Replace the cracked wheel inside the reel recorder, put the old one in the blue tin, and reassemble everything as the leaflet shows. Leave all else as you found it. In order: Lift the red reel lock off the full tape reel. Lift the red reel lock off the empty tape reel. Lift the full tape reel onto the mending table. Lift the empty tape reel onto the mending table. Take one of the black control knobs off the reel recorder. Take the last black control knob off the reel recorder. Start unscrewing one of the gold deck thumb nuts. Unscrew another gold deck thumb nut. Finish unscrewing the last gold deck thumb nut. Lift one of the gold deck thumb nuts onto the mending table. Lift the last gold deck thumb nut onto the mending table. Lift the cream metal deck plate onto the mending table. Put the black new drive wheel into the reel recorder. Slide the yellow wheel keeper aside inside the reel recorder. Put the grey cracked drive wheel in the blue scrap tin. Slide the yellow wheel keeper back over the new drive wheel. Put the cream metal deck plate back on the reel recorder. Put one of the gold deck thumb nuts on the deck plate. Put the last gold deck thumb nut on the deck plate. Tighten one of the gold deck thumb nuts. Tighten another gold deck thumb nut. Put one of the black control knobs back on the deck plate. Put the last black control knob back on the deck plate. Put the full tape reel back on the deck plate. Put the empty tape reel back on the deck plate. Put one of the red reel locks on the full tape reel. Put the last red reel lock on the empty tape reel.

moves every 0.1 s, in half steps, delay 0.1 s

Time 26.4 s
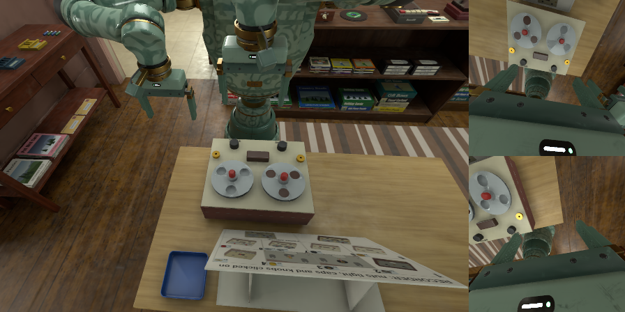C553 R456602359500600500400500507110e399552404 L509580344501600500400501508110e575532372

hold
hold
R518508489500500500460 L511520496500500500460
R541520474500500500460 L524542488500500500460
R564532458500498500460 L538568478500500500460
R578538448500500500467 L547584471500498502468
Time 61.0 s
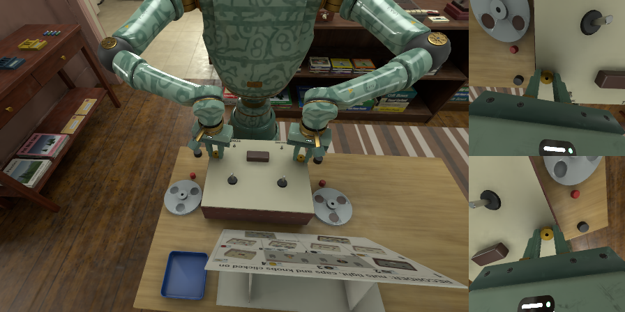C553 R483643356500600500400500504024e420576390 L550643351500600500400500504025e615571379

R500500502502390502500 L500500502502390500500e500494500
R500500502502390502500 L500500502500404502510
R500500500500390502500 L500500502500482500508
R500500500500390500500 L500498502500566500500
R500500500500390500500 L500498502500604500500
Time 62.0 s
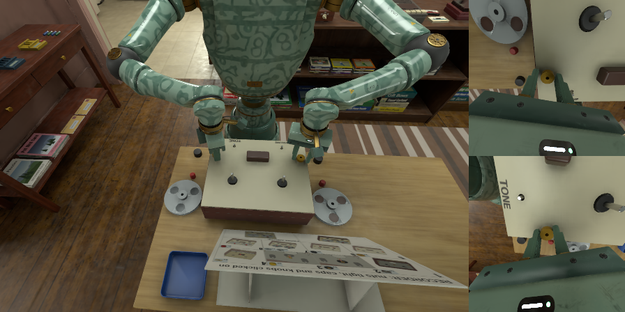C553 R483643356500600500547500412024e420584393 L550643351499600500413499549033e616574380

R498500500500390500500 L500498500498610498500
R498500500500390502500 L500500502500610498500
R498500500500390502500 L500500500500610498500
R498500500500390502500 L500500500500610500500
R500500500500390502500 L500500500498610500500
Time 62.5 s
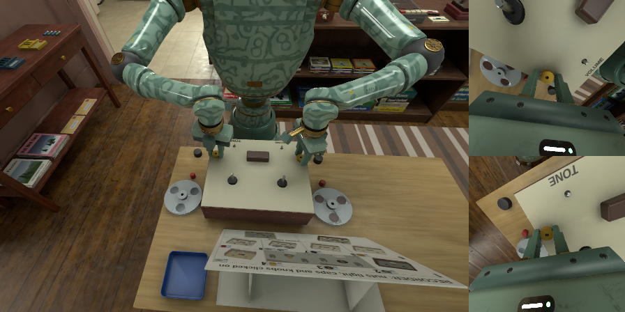C553 R483643356500600500600500496024e421587394 L550643351500600500499500600033e616577381

R500500500500406502510e505518505 L500500502498610500500
R500500500500482500509 L500498502500610500500
R500500500500564500500 L500498500500610500500
R500498500498604500500 L500500500498610500500
R500500502500612500500 L500500502498610500500
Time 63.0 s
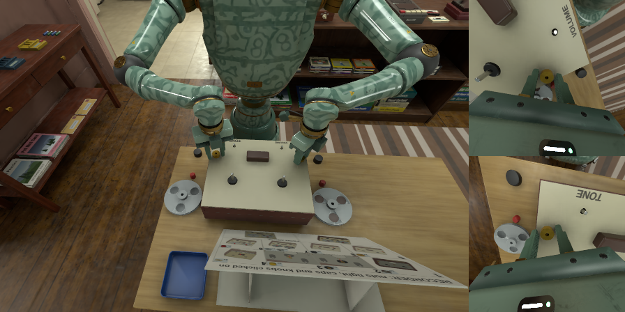C553 R483643355500600500599500511033e421588394 L550643351500600501586500551033e616581382

R500498502500610498500 L500498500498610500500
R500498500498610500500 L500500500498610498500
R500498500498610500500 L500500500498610498500
R502500502500610498500 L502500502500610500500
R500500502500610498500 L502498502500610500500
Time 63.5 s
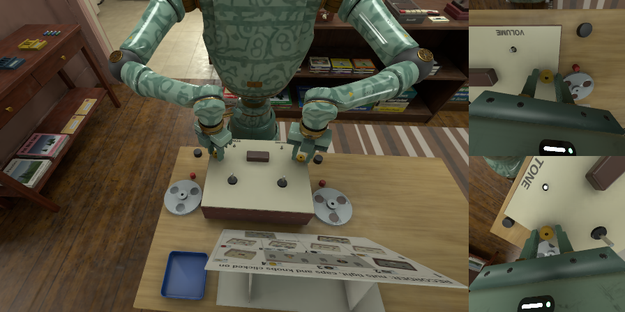C553 R483643356500600499559500420033e420583393 L550643351500600500587500451033e615584383

R500498500500610500500 L500498500498596500484
R500498500500610500500e501492496 L500500500500518500500
R500498502500610500500 L502500500500434500500
R500500502500610500500 L502500500500396500500
R502500500498610498500 L502500500500388500500
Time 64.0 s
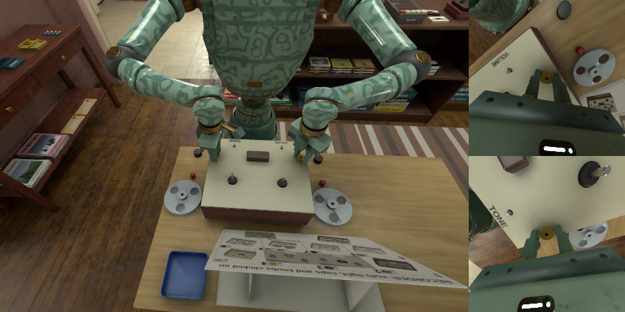C553 R483643356500600500460500408033e420580391 L550643351500600500578500438025e615584383

R502500500498612498500 L502500498500388500500
R500498500500610500500 L502500498502388502500
R500498500500610500500 L502500498502388502500
R502500500500610498500 L502500498500388500500
R500498500500610498500 L502500498500388500500
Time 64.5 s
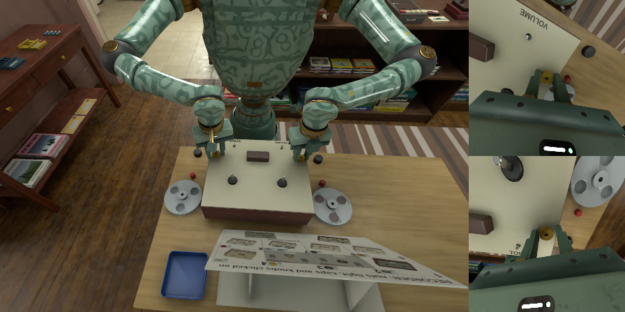C553 R483643356500600500401500489033e420576390 L550643351500600500593500537025e616580382

R500498502500596500484 L502500498500388500500
R500498500500518500500 L502500500500388500500
R500500500500442500500 L502500500500396500500
R500500500500442500500 L502500500500434500500
R500500500500476500500
